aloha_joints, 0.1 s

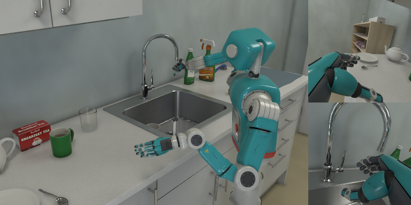R joints 53 119 -61 115 31 -49 135, 284 -480 362, 69 -18 -70, 3 -96 28, 44, tips 10 4 82, 14 58 83, 3 57 82, -8 58 80, -18 59 72. L joints 19 26 3 122 11 -58 83, 429 207 331, 79 -48 -39, -58 -78 -21, 63, tips 10 8 81, 14 -69 82, 3 -70 83, -8 -70 80, -19 -69 68. Torso joints 400. Camera 408 1091 857, -1 -92 -39, -100 1 0
[0.333, 0.454, 0.051, 2.136, 0.186, -1.017, 1.455, 1.00, 0.010, 0.008, 0.081, 0.014, -0.069, 0.082, 0.003, -0.070, 0.083, -0.008, -0.070, 0.080, -0.019, -0.069, 0.068, 0.932, 2.074, -1.072, 2.014, 0.542, -0.856, 2.360, 0.69, 0.010, 0.004, 0.082, 0.014, 0.058, 0.083, 0.003, 0.057, 0.082, -0.008, 0.058, 0.080, -0.018, 0.059, 0.072, 0.400]

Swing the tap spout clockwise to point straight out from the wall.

[0.334, 0.454, 0.051, 2.135, 0.185, -1.017, 1.455, 1.00, 0.010, 0.008, 0.081, 0.014, -0.069, 0.082, 0.003, -0.070, 0.083, -0.008, -0.070, 0.080, -0.019, -0.069, 0.068, 0.951, 2.157, -1.058, 1.864, 0.730, -0.740, 2.308, 0.70, 0.010, 0.003, 0.082, 0.015, 0.058, 0.083, 0.004, 0.058, 0.083, -0.008, 0.059, 0.081, -0.018, 0.060, 0.072, 0.400]
